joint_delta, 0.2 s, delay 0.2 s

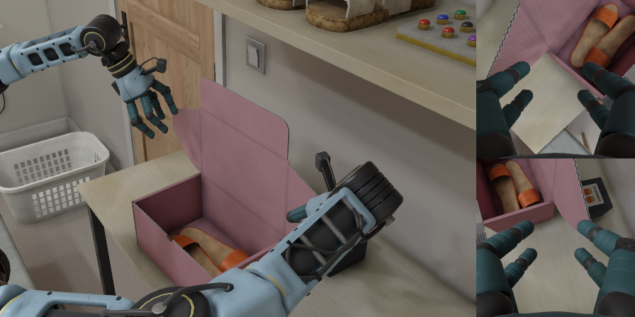R joints 123 63 -118 74 138 -72 23, 575 -323 1177, 31 60 -74, 93 -36 9, 45, tips 19 -30 131, 19 31 131, -19 31 131, -19 -31 131. L joints 98 46 -75 95 -87 81 -91, 561 135 1186, 37 -32 -87, -77 -63 -10, 55, tips 19 36 131, 19 -35 131, -19 -36 131, -19 35 131. Torso joints 748. Base. Camera 34 -775 1741, 54 66 -53, 77 -63 0

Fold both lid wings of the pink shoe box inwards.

R453329524300483420386501t500500500i500500499m500500499r500500499 L485485538324580537143501t500500500i500500500m500500500r500500500 B500500500
